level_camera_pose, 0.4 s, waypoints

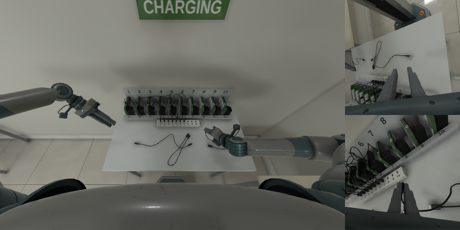R 225 684 338, -23 72 66, 71 59 -39, 7. L -353 584 331, 55 82 -15, -83 55 0, 28. Base. Head 0 56. Camera 804, 0 83 56, 100 0 0
R556671335477572566571559461007 L412646333555582485417555500028 B500500500 E500500

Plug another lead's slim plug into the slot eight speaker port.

R557664348482571568524570433000
